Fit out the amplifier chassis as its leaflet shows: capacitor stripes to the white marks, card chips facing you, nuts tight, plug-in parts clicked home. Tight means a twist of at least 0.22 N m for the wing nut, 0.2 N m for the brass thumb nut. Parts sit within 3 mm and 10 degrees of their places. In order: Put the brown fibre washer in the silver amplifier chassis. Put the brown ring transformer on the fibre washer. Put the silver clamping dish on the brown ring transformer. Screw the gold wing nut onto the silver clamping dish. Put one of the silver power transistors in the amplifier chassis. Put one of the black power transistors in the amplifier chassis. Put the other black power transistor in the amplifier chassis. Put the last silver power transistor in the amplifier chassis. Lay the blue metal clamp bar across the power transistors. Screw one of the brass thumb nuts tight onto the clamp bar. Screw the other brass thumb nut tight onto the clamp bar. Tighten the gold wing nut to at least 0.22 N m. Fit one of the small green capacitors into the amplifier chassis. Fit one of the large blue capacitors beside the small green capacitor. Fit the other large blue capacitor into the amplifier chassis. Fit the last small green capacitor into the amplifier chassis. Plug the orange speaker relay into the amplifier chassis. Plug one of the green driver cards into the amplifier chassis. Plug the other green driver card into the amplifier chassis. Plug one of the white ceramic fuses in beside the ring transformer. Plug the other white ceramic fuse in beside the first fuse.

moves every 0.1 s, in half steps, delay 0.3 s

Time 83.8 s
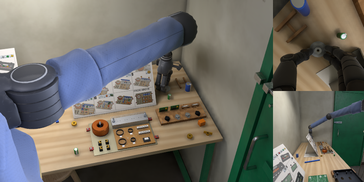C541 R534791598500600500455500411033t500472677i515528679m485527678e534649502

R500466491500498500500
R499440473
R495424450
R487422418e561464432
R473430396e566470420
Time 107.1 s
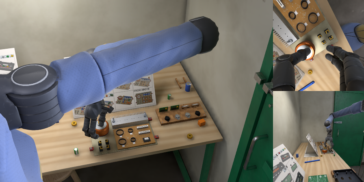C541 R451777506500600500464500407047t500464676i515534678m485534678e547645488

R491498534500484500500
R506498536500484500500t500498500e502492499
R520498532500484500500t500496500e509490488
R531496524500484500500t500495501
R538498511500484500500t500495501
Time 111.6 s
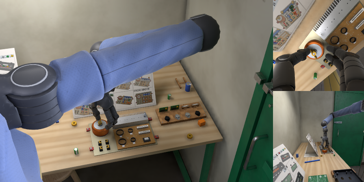C541 R461778520500600500579500439050t500462677i515534678m485534678e551642483

R470496503t500504499
R450496493
R452496488t500501500
R474496489
hold
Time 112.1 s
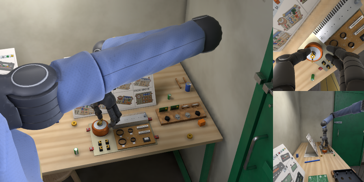C541 R460777521500600500581500442047t500464676i515534678m485534678e548642486

R500496496
hold
hold
hold
hold
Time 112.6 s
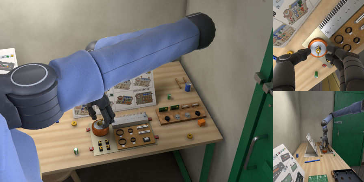C541 R455777520500600500581500442047t500465676i515534678m485534678e546642489

R501496497
Re503496496
hold
R498498496
Rt500504500i500496500m500495500
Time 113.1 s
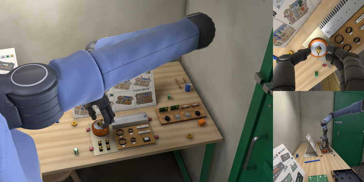C541 R455777520500600500581500442047t500465676i515534678m485534678e547642489

R496498497502498499500t500512500i500488500m500487500
R495496498503496501500t500512500m500487500
Rt500512500i500488500m500487499
Rt500511500i500488500m500494499
Rt500505500i500495500m500494500
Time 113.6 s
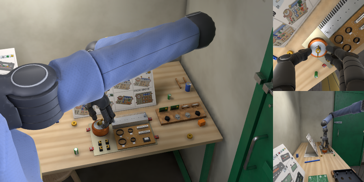C541 R455777520500600500582500443032t500472677i515527678m485527679e546642489

Rt500504500i500495500m500495500
Rt500501500i500499500m500499500
Rt500504499i500497499m500499499
Rt500505498i500497499m500499499
Rt500506498i500496499m500498499
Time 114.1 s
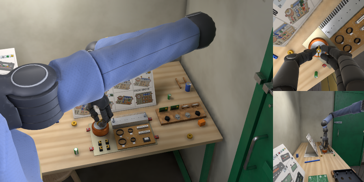C541 R455777520499600501582501443010t500483677i515516678m485515678e547642489

R500498496
R502498495
Ri500498499m500499500
hold
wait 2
R501498497499508498500i500499500
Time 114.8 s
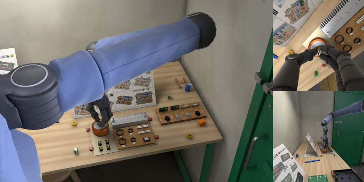C541 R455777520499600501582501443004t500486676i515512677m485513677e547642488

R501498497500538500500
R500500496500570500500
R500500496500588500500i500499500m500499500e499504498
R500500496500594500500
R499500498500596500500t500504499i500498500m500497499
R501500497498594501500t500505498i500498499e504502495
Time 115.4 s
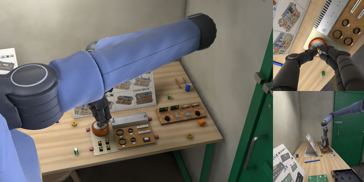C541 R455777520499600501552501415004t500487676i515511677m485515677e547643488

R500500496498594501500t500506498i500497499m500495498
R500498496500594500500t500506498
R500498496500594500500t500506498i500497499m500494498
R500500496498594501500t500507498m500493498e503502496
R500500496498594501500t500507497i500496498
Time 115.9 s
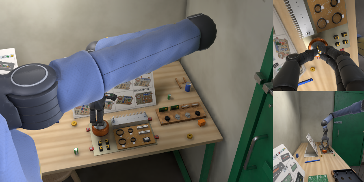C541 R455777520499600501471501404000t500489675i515509676m485514677e547643487

R500500496500594500500t500508497i500495498m500492497
R500500496500594500500t500509497m500491497
R498498496498588501500t500509496i500494498m500490496e499502498
R498500496498556501500t500510496m500489496
R498500496500522500500t500511495i500493497m500488495
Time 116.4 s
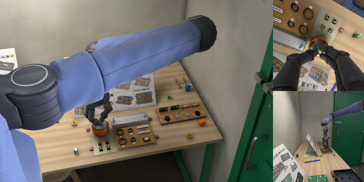C541 R455777520499600501409500458000t500490675i515508676m485514678e548644487

Rm500487495
Rt500512495i500493497
Rt500509496i500494498m500490496
R498500496500502500500t500503499i500498499m500496499
Rt500499500i500501500m500501500
Rt500498500i500502500m500502500
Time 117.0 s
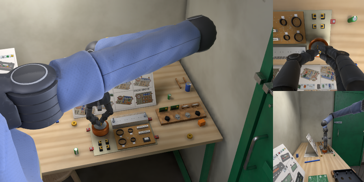C541 R455777520500600501402500482000t500490675i515507676m485515678e547644487

Rt500497500i500504500m500503500
Rt500496500i500505500m500504500
Rt500485501i500514501m500511500
Rt500482501i500513501m500508500
Rt500486501i500511501m500505500
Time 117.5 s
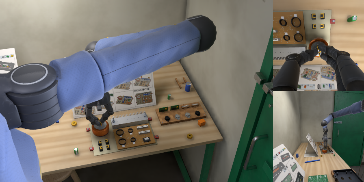C541 R455777520500600501401500484005t500487675i515511676m485518678e547644488

Rt500496501
Rt500501501
R499494498t500503500
R499484498
R498474496t500501500
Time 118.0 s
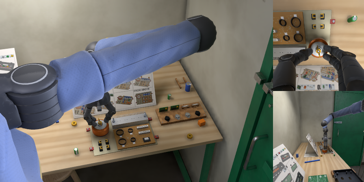C541 R455777520500600501401500483032t500471677i515525678m485526678e547644487

R498468496
R498468496
R499478498
hold
R499498498
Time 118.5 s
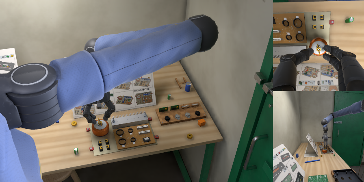C541 R455772520499600501401500483030t500473677i515525678m485526678e549643486

hold
Rt500499500i500501501
Rt500491503i500510503m500509503
Rt500472506i500530506m500526505
Rt500452504i500551503m500548503
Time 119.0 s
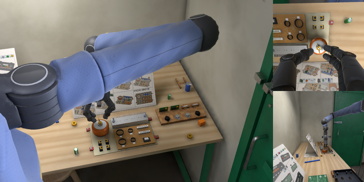C541 R455771520500600501401500483030t500473677i515525678m485526678e549642486

Rt500448497i500551497m500550498
Rt500463494i500532495
Rt500481495i500518495m500521495
hold
Rt500497499
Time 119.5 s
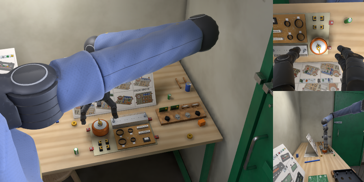C541 R455771520500600501401500483144t500415679i515582680m485580681e549642486

R498496496500502500500t500503499i500497499m500497499
R501490497t500512500i500489500m500489500
R506484499500504500500i500488500m500489500
R520486503500510500500t500510500i500489500m500489500
R535492506500516500500t500507499i500489499m500489499
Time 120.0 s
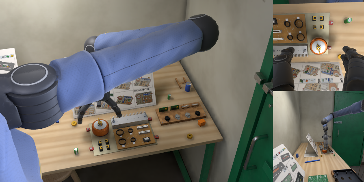C541 R455771520500600501401500484148t500414677i515584678m485584678e549642485

R550496509499524503500t500506499i500489499m500489499
R560498510499528503500t500506500i500489500m500489500
R571500513501534502500t500507500i500487500m500488500
R578502517500538500500t500508500i500487500m500487500
R581502515500540500500t500509500i500488500m500488500
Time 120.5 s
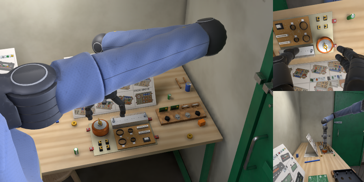C541 R465769522498600500400498500117t500427677i515566678m485566678e555642476

R584502516500540500500t500509500i500488499m500488500
R587502516501540502500t500509500i500488493m500488494
R585502517501540502500t500509500i500488489m500488490
R584504516503540501500t500510500i500487484m500487483
R585504517502540499500t500510500i500489489m500489488
